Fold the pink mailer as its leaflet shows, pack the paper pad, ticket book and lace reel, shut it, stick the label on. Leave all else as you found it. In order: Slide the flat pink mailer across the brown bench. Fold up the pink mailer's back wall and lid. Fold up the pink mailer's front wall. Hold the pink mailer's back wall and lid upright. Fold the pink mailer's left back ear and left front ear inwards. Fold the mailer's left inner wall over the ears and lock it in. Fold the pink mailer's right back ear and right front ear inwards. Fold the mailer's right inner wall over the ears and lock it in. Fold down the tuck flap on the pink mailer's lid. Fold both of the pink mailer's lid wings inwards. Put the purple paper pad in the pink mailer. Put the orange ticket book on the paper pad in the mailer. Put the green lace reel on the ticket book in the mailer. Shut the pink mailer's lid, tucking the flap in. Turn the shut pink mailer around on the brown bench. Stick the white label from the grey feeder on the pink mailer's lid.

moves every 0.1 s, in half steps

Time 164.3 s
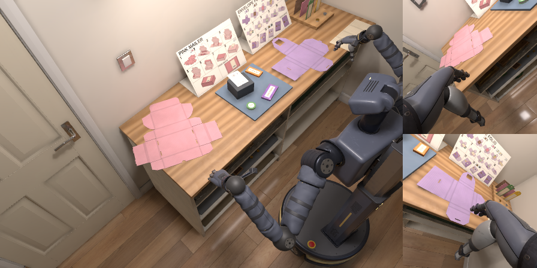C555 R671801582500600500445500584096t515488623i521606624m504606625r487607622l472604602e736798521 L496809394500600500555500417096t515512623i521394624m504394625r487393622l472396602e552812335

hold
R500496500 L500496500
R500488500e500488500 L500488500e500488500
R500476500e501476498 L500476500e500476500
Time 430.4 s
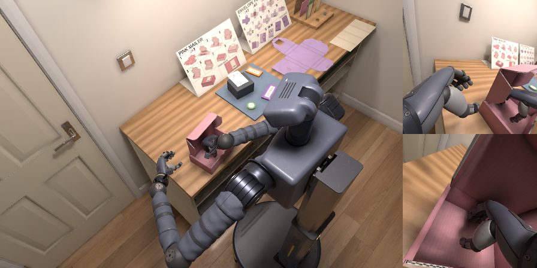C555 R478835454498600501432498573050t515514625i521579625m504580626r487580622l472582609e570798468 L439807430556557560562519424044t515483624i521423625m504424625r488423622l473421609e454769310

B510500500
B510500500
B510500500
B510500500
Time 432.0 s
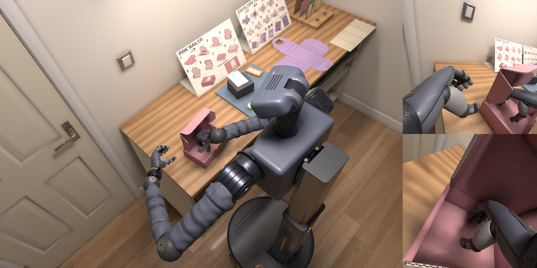C555 R470835463498600501432498573050t515514625i521579625m504579626r487580622l472582609e562798477 L431807439556557560562519424044t515483624i521423625m504424625r487423622l473421609e446769318

hold
Rm500501499
hold
hold
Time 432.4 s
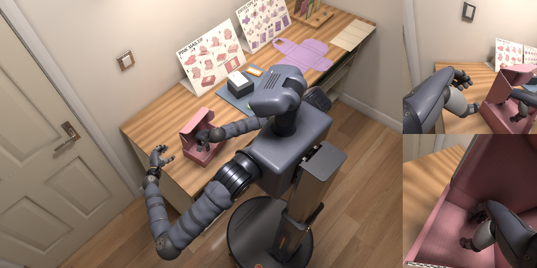C555 R469835464498600501432498573050t515514625i521579625m504580625r487580622l472582609e561798478 L431807439556557560562519424044t515483624i521423625m504424625r487423622l473421609e446769319

hold
hold
R510458492m500499501r500496500l500496500
R524418483500498500500t500506499i500497500m500499500
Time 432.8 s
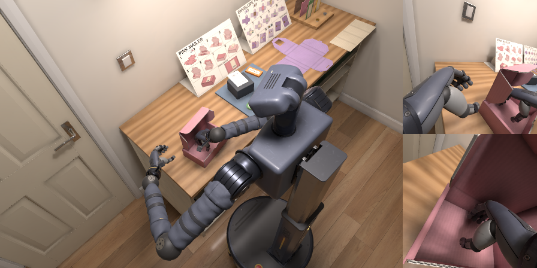C555 R470832463498600500432498573050t515514625i521579625m504580625r487579622l472581609e561797478 L430807439556557560562519424044t515483624i521423625m504424625r487423622l473421609e446769319

R547414474500494500500t500503500m500497500l500498500
R567434471498488499500t500505499m500498499l500499500e527496521
R583456480494482501500t501511499i500494500m500496500e560498532
R586474499490478508500t500502500i500499500m500500501e592496540
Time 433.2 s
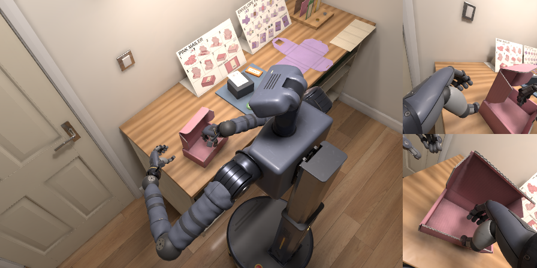C555 R483817458497600499426499567039t515522624i521575625m504577625r487576622l472578609e568797482 L430807439556557560562519424044t515483624i521423625m504424625r487423622l473421609e446769319

R573488529482480515500t500507499i500496500m500498500e619488546
R554494552476484520500t499494501i500502500m500499500e629474549
R543496564475488522500e632460546
R542498566474488523500
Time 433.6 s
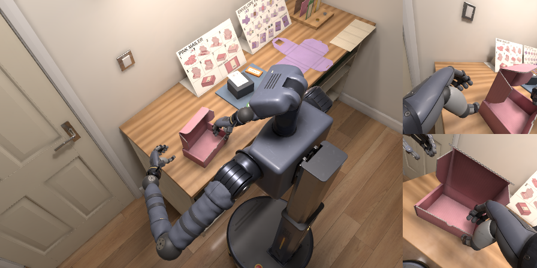C555 R495815467485597483418498558039t515521624i521574625m504575625r487576622l472578609e594792492 L431807439556557560562519424044t515483624i521423625m504424625r487423622l473421609e446769319

R540496565474488523500
R540496565474488523500
R537496565474488523500
R532496566474488523500 L502500501t500499500r500501500l500501500
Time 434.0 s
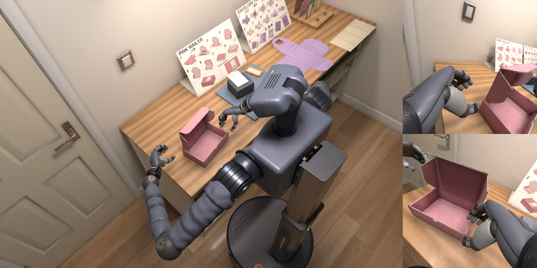C555 R503814480472589463414494550042t515519625i521575625m504575625r487576622l472578609e618777498 L431807439556557560562519424044t515483624i521423625m504424625r487423622l473421609e446769319

R512494567474492523500 L509502504504496501500t500495500i500502500m500501500
R493492566475496522500 L519502508506494502500t500499500i500500501m500499500
R471490570473500521500 L525502513509492501500i500501500m500500501
R453488574469502520500 L529502515509492501500
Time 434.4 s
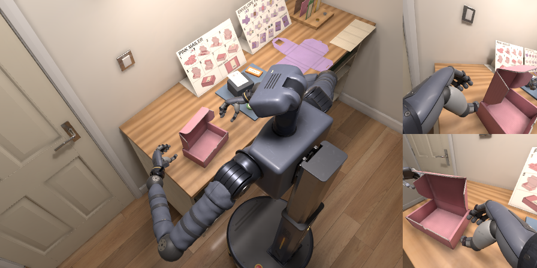C555 R502812494461575446413489549042t515519625i521575625m504575625r487576622l472578609e621768503 L434807441553555564564523427042t515481624i521424626m504424625r488424622l473422609e448771318

R441488574468502522500 L528502519509494501500m500501500
R437488566468502522500 L527502524507496500500
R433492526472502519500 L528502527507498497500
R430496478477502516500 L525500527505498496500
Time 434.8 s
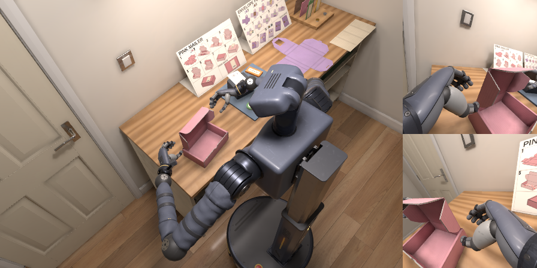C555 R488809506450554432416488552042t515519625i521575625m504575625r487576622l472578609e608779501 L440808446551551569567527431041t515482624i521425625m504425625r488424622l473422609e450775320

R440500453485500511500 L522500528505500496500
R456500452490500508500 L523500530506500495500
R470500459494502505500 L525500530505500496500
R479500463t501503500i500499500m500499500r500498500l500499500 L525498530t500499500i500501500m500502500r500502500l500501500
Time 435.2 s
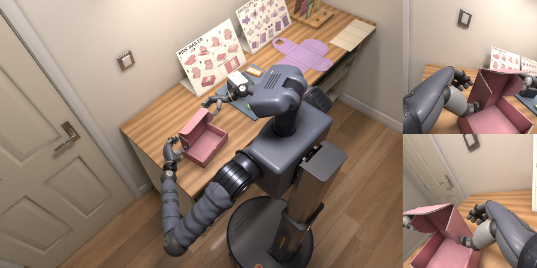C555 R478809496447544428417487554042t514518625i521575625m504575625r487576622l472578609e600785498 L445808453552547571568527432042t515482624i521425625m504425625r488424622l473422609e449779325

R480500469t501506500i500496500m500495500r500495500l500495500 L524500529t500496500i500505500m500505500r500505500l500505500
R477500474r500495500 L519502528r500505500
R476500478t501505500i500496500m500495500r500495500l500495500 L513502526t501501500i500505500m500505500r500505500l500505500
R478500482t501502500i500496500m500495500r500495500l500495500 L507502525i500505500m500505500r500505500l500505500
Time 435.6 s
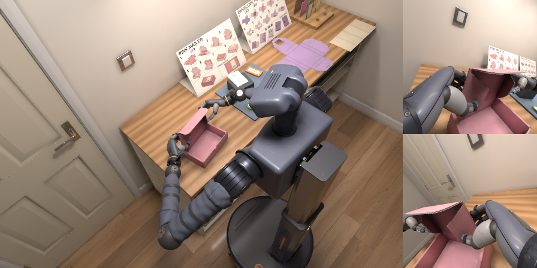C555 R473809491446544428417487554032t514524625i521571625m504570625r488571622l472573609e597786498 L449808459552547571568528432034t514479624i521429625m504430625r488430622l473427609e444776330

R482500487t501499500i500496500m500495500r500495500l500495500 L505502521i500499500m500505500r500505500l500505500
R486500492i500501500m500495500r500495500l500495500 L504502515i500498500m500505500r500505500l500505500
R489502495m500495500r500495500l500495500 L500500510m500505500r500505500l500505500
R492502497t500502500i500500501m499500500e493496507 L499500509m500505500r500505500l500505500
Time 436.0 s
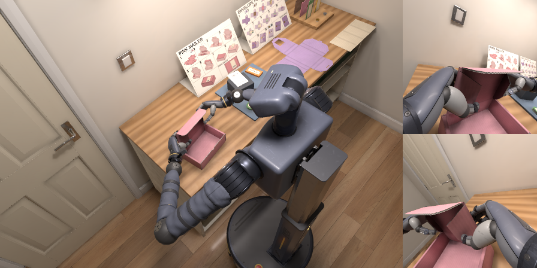C555 R470809489446544428417487554030t515522625i521570625m504565626r488564622l472566609e594786498 L450808462552547571568527432035t515483624i521429625m504436625r488436622l473434609e441775334

R492500497t500510498i500495499m500500499e493494507 L500502507t500492499i500503499m500500499r500502500l500502500
R494500498i500495499 L501502506t501484498i500507499m500501499
R494502498i500496499m500497499r500498500l500499500 L502502504t501478496i500510498m500503498r500499500
R496500499t501505499i500497499m500496499 L501502506t501484496i500509498m500506498
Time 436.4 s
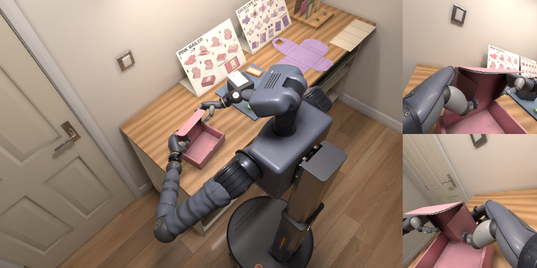C555 R468809488446544428417487554023t515528624i521567625m504565625r488562622l472564609e593786498 L450808464552547571568528432022t516472623i521433625m504437625r488438622l473436609e440775336

R496500499i500496500m500498500 Lt499488497i500512497m500509497r500503500l500503500
R496500499t501505499l500499500 L500502503i500511497m501508498r500504500l500504500
R496500499m500499500 L499502502i500510498r500504500l500504500
R497500500t501506499m500498500r500499500l500498500 L499500502t499494499m500502501r500504500l500504500
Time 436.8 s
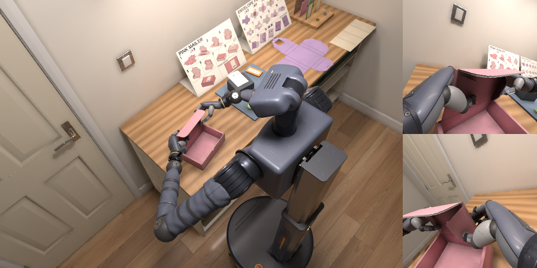C555 R468809488446544428417487554020t515529623i521564625m504563625r488561622l472563609e592786498 L450809464552547571568527432005t516464622i521441623m505446622r488441622l473439609e441775336

Ri500497499r500498500 Lt499492498i499507499
Rt501506499m500498500 Lm500502500r500503500l500503500
R501500498t500502500i500499500m500499500r500499500 L503502500t500497499i500503499m500501499r500500499l499500500
R502500497t500499500i500501500m500501500r500501500l500501500 L506500499t500501499i501500499m500500499r500498500l500498500
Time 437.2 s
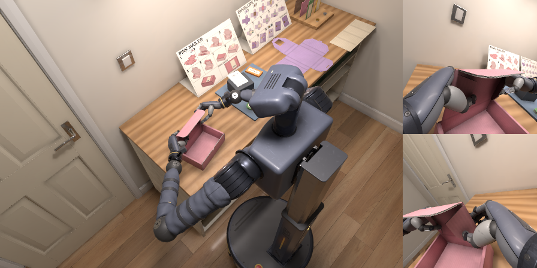C555 R467809488446544428417487554018t515530624i521564625m504562625r487560622l472561609e592786498 L450809464552547571568527432005t516464622i520442624m504447623r488445622l473443609e440775336

R508500499t500497500i500503500m500503500r500503500l500503500 L505500493t500502500i501498500m500498500r500496500l500496500
R513498502t500496500i500504500m500504500r500504500l500505500 L502498487t500503500i500497500m500496500r500495501l500495500
R519498511t500496500i500505500m500505500r500505500l500505500 L496498478t500504500i500496500m500495500r500494500l500495500
R525500520t500492500i500507500m500509500r500509499l500511500 L491498472t499512501i500489501m500487501r500488500l499485500
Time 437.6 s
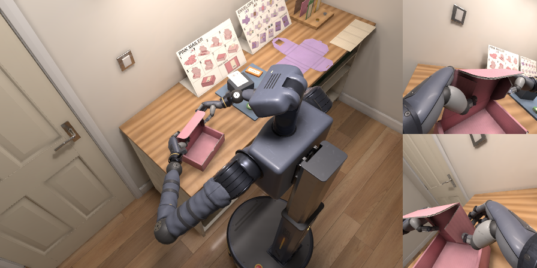C555 R470809489446544428417487554027t515525624i521568625m504567625r487564622l472566609e594785498 L450809462552547571568527432013t516468622i521437624m504442623r488439622l473437609e442776334

R532500527t500492500m500508500r500510500l500511500 L484498464t498515502i500486501m500485502
R536498535t500495500r500508500 L478496455t498515502i500486501m500488502r500490500l500490500e540522457
R540498540t500499500 L472498449t498511501i500493501m500493501r500494500e541516455
R541500546 L468498448i500497500e539512459
